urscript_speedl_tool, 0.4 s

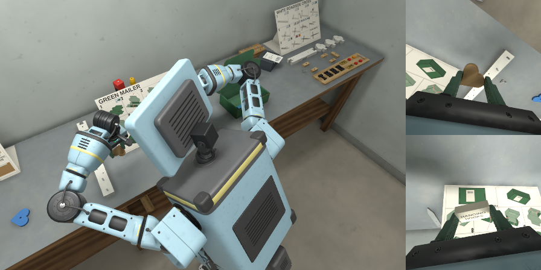R -120 880 863, -32 91 26, -64 -1 -77, 68. L -367 884 619, -9 99 7, -63 0 -77, 49. Base. Camera 1053, 0 78 62, 100 0 0

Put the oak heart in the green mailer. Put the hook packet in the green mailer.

speedl(in_tool([0.000, 0.000, 0.000, 0.00, 0.00, 0.00]), a=5) # right
rq_move(120) # right
speedl(in_tool([0.000, 0.000, 0.000, 0.00, 0.00, 0.00]), a=5) # left
rq_move(163) # left
set_base([-0.035, -0.070, -0.041])
